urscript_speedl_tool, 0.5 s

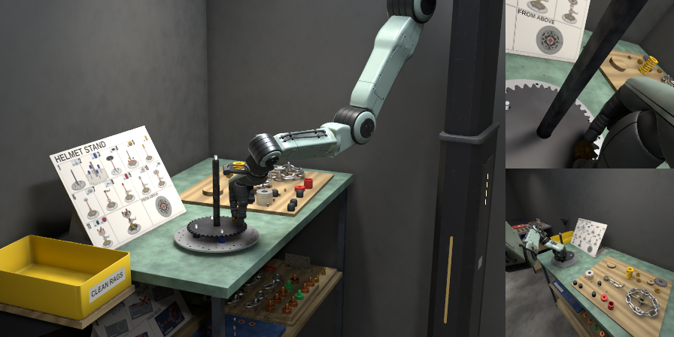R -44 697 1965, -9 100 1, -29 -4 96, 13, tips 19 34 148, 21 78 150, 8 54 76, -14 51 67. Camera 763, 0 27 96, 100 0 0

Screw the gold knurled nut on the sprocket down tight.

speedl(in_tool([0.001, 0.002, 0.000, 0.13, 0.06, -1.45]), a=5)
rq_move(226)
set_thumb([0.000, -0.002, 0.000])
set_index([-0.002, 0.002, 0.000])
set_middle([0.000, -0.005, 0.011])
set_ring([0.000, -0.003, 0.013])
